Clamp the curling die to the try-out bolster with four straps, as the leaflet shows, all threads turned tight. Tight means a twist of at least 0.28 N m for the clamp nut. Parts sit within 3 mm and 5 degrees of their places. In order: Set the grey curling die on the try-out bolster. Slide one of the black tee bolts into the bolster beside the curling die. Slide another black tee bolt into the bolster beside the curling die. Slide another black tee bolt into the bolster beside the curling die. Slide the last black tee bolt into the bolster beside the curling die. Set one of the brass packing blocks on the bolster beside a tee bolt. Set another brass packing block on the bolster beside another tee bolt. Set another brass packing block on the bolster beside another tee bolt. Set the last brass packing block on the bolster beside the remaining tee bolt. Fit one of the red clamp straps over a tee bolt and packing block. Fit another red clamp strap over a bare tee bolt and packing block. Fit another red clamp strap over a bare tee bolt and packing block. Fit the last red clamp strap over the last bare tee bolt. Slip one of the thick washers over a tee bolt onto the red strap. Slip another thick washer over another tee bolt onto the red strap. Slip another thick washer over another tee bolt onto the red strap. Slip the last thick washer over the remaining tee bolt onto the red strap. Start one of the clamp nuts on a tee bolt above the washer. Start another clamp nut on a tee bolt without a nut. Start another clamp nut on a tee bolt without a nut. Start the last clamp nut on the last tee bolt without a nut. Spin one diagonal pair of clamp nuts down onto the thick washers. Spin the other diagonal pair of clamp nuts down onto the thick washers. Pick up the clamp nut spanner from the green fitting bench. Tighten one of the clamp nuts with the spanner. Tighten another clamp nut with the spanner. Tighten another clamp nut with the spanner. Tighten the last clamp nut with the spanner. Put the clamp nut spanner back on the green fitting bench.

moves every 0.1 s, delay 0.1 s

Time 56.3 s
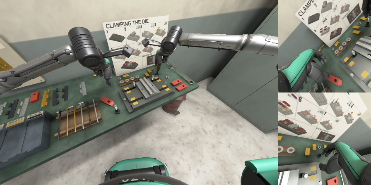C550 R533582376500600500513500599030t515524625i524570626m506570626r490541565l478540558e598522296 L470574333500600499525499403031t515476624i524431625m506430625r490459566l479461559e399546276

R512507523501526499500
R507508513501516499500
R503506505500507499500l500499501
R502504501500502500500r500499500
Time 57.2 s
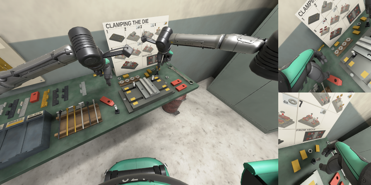C550 R537585385500600500545500589030t515524625i524570626m506570626r490540566l478539560e586524302 L470574333500600499525499403031t515476624i524431625m506430625r490459566l479461559e399546276

R496516502500504500500t500506500i500494500m500495500
R496520502500504499500t500505500i500494500m500494500
R497520501500503499500t500505500i500494500m500495500
R498516501500502500500t500505500i500494500m500494500
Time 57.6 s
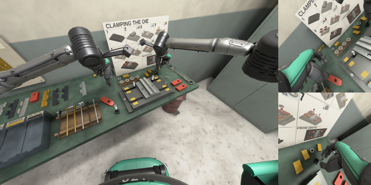C550 R536591386500600500549500587017t515531625i524562626m506564626r490540566l478539560e583527304 L470574333500600499525499403031t515476624i524431625m506430625r490459566l479461559e399546276

R499511500t500506500i500493500m500494500
R500506500t500506500i500493500m500494500
Rt500501499m500494499
Rt500504499i499497499m500498499
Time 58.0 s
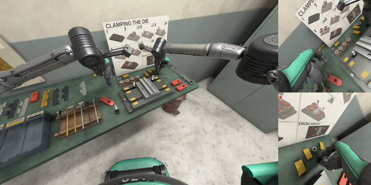C550 R535596386500600500551500586004t515536625i524555627m506557626r490540566l478539560e582529304 L470574333500600499525499403031t515476624i524431625m506430625r490459566l479461559e399546276

Rt501509497i499496498m500497498r500501499l501501499 L500500500
Rt501515496i499495498m500497498r500500497l501500497
R500499500t502515495i498494497m500495497
R500497500m500494497r500500497l501500497
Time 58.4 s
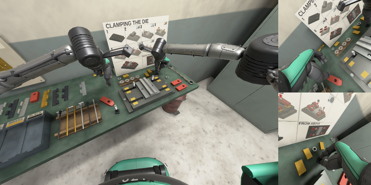C550 R535596386500600500551500586002t515537625i524554626m506556625r490540565l479539558e582529304 L470574333500600499525499403031t515476624i524431625m506430625r490459566l479461559e399546276

R501491499t501512496i498493498r500500497l501501497
R502483496501497500500i498493498m499493497r500500497
R505473489501491500500
R508466481500485500500i498493497r500500497l500500498
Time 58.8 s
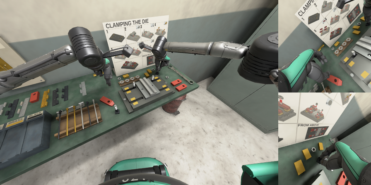C550 R536593385500600500549499587001t515539624i524554626m506556626r490540561l479540555e583528303 L470574333500600499525499403031t515476624i524431625m506430625r490459566l479461559e399546276

R514468469499476500500
R518475459499467500500
R522486451500460500500m500493497r500501498l500501498
R523496448500457501500
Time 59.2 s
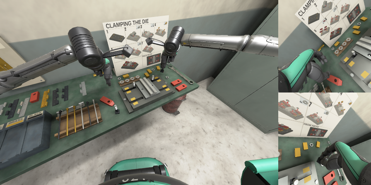C550 R541581374501600500519500598001t515539624i524553626m506556625r490540559l479540553e602522293 L470574333500600499525499403031t515476624i524431625m506430625r490459566l479461559e399546276

R521509451499461501500
R518517460499467500500r499501499l500501499
R512522472499477500500
R507523483499486500500
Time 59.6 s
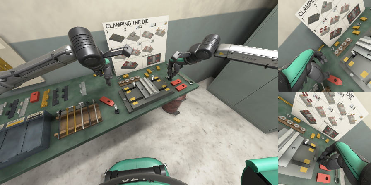C550 R549583354501600501464500593001t515539624i524553626m506556626r490541557l479541551e621527273 L469574334500600499525499403031t515476624i524431625m506430625r490459566l479461559e399546277

R503519492499493500500r500502499
R501514498
R501508500
R500504500
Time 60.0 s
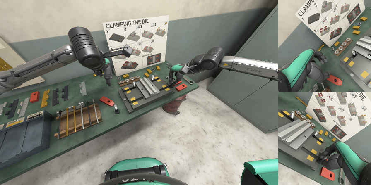C550 R552591350501600500452500588001t515539624i524553626m506556626r490543556l478542551e623530269 L470574333500600499525499403031t515476624i524431625m506430625r490459566l479461559e399546276

hold
hold
R501500500500498500500
R501499500500495500500
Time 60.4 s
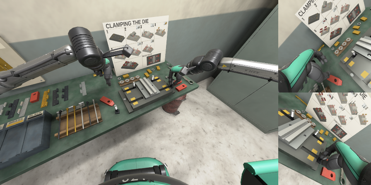C550 R552592350501600500452500588001t515539624i524553626m506556625r490543556l478542551e623530270 L470574334500600499525499403031t515476624i524431625m506430625r490459566l479461559e399546276

R501498499500493500500
R500497499500492500500e500496500
R499497499500494501500
R498498499
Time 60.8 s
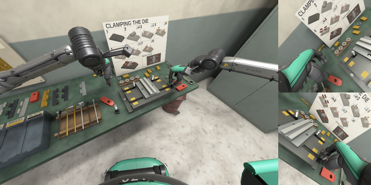C550 R552592349501600500444501583001t515539624i524553626m506556626r490543556l478542551e623530269 L470574333500600499525499403031t515476624i524431625m506430625r490459566l479461559e399546276

R496499498
R494500496
R492500495
R492501495
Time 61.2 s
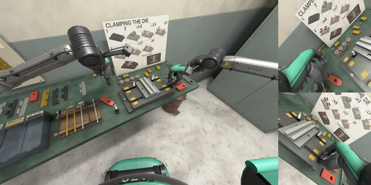C550 R550591349500600500442500582001t515539624i524553626m506556626r490543556l478542551e623529269 L470574333500600499525499403031t515476624i524431625m506430625r490459566l479461559e399546276

R491501496
R491501496
R493500496
R495500497
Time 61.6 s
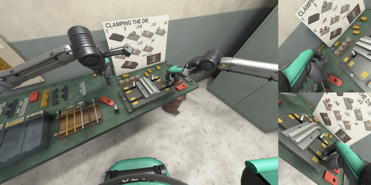C550 R547592347500600500443500582001t515539624i524552625m506556626r490543556l478542551e623529270 L470574333500600499525499403031t515476624i524431625m506430625r490459566l479461559e399546276

hold
R499500499
hold
hold
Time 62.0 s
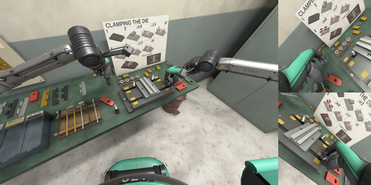C550 R546592346500600500443500582001t515539624i524553625m506556626r490543556l478542551e623529271 L470574333500600499525499403031t515476624i524431625m506430625r490459566l479461559e399546276

R498500498
R494500496
R488500494i499495498
R484500491
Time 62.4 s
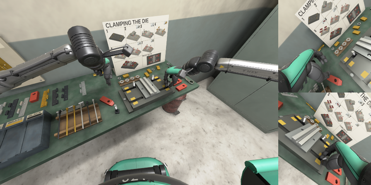C550 R544592345500600500443500582001t515539624i524553625m506556626r490543556l478542551e622529271 L470574333500600499525499403031t515476624i524431625m506430625r490459566l479461559e399546276

R481500489
R480499489m500492496
R483499491
R487499493
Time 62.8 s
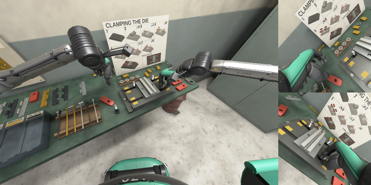C550 R536592341500600500443500582001t515539624i524552625m506556626r490543556l478542551e621529274 L470574333500600499525499403031t515476624i524431625m506430625r490459566l479461559e399546276

R492499495
R496499498
hold
R499499499
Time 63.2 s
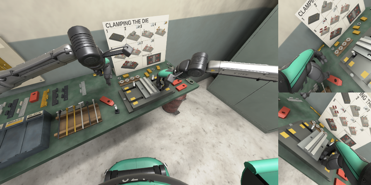C550 R534592339500600500443500582001t515539624i524552625m506556625r490543556l478542551e620529275 L470574333500600499525499403031t515476624i524431625m506430625r490459566l479461559e399546276

hold
hold
Rt500506498i499498499m500496498 L500497499
Rt500501500i500501500m500499500 L500494498
R499498499t500499500m500501500 L501494492500498499500
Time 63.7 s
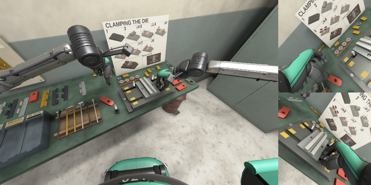C550 R534592339500600500443500582001t515538625i524552625m506556625r490543556l478542551e620529275 L470573333500600499525499403031t515476624i524431625m506430625r490459566l479461559e399546276

R499497499t500499500i500502500m500502500 L503497485500495499500
R499493499t500498500i500503500m500503500 L506504474500492500500e502497502
R499487500t500498499i500504500m500502499 L508512466500490501500e502492503
R499480503t500492499i501512500m500508499r500499504l500499503 L509519461500488500500e503487505
